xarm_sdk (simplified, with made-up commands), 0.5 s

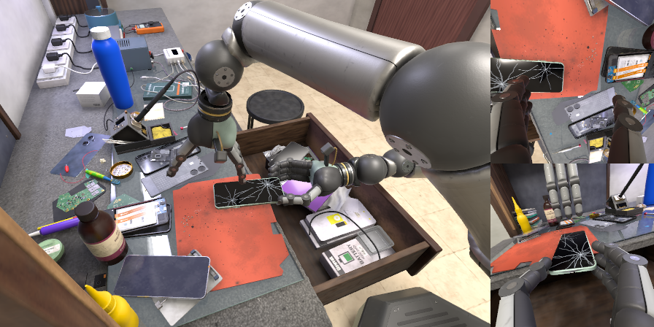R 381 508 14, 0 100 -9, 99 -1 -11, 68, tips 0 -43 145, 23 38 147, 0 43 147, -23 39 147. L 388 676 92, 0 15 -99, 2 99 15, 126, tips 0 75 145, 23 -74 147, 0 -74 147, -23 -74 147. Camera -27 682 514, 70 -15 -70, -19 -98 2
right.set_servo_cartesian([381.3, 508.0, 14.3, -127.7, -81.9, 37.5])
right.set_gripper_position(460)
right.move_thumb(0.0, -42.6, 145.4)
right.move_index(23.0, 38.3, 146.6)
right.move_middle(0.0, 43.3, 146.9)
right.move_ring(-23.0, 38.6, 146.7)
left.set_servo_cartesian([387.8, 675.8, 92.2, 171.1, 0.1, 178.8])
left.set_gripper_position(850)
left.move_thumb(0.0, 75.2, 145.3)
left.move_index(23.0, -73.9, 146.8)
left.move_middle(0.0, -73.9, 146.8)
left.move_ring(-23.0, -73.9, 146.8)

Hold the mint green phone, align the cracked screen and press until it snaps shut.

right.set_servo_cartesian([380.5, 508.2, 15.9, -119.9, -80.0, 29.9])
right.set_gripper_position(444)
right.move_thumb(0.0, -42.9, 145.4)
right.move_index(23.0, 41.2, 146.6)
right.move_middle(0.0, 40.7, 146.9)
right.move_ring(-23.0, 40.8, 146.7)
left.set_servo_cartesian([387.7, 675.8, 92.3, 171.1, 0.1, 178.8])
left.move_thumb(0.0, 75.6, 145.3)
left.move_index(23.0, -73.7, 146.9)
left.move_middle(0.0, -73.6, 146.8)
left.move_ring(-23.0, -73.3, 146.8)
